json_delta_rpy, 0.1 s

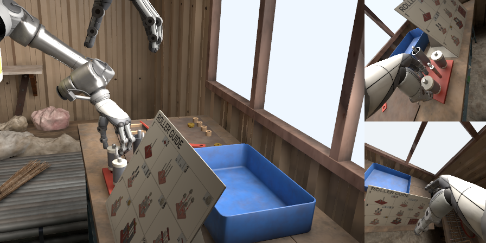R 596 -373 470, 0 0 -100, 100 -6 0, 104, tips 9 -10 133, 25 112 135, 7 113 135, -11 113 131. L 508 -26 99, -2 -2 -100, -90 43 1, 50, tips 13 -18 134, 26 -84 135, 7 -84 136, -11 -45 67. Base. Camera 715 -1088 569, 0 94 -33, 100 1 4

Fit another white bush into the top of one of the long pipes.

{"left": {"position": {"x": 0.1, "y": 0.1, "z": 5.0}, "ring": {"ring_x": -0.1, "ring_y": 0.1, "ring_z": 1.0}}}
